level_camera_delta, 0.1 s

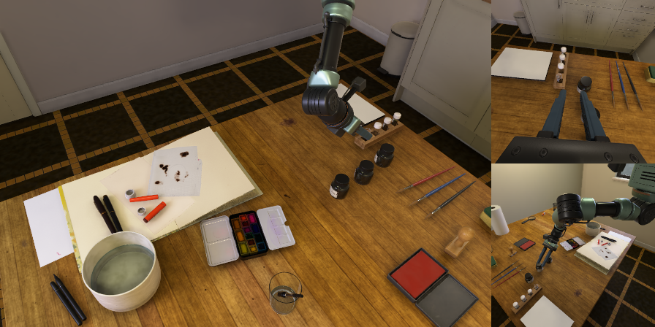R 307 623 717, 61 68 40, 54 0 -84, 27. Camera 746, 0 72 69, 100 0 0

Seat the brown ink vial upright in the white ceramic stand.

R522510539502482498500
